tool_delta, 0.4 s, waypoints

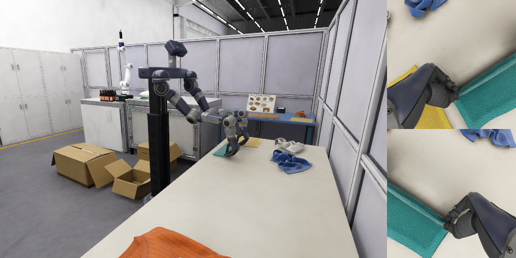R 244 512 1321, -39 85 36, 80 51 -32, 1, tips 16 31 125, 21 48 125, 7 47 125, -13 46 122, -28 49 109. L 347 512 1514, -52 84 12, -72 -51 47, 1, tips 16 -33 125, 22 -50 126, 2 -48 125, -13 -47 122, -27 -49 109. Base. Camera 1346, 0 25 97, 100 -1 0

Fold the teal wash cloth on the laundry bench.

R500501499500500500521t499491499i500525501m497526501r499527501l500527500 L501499500500500500521t499512499i500478500m500476501r500476500l499476501 B500500500
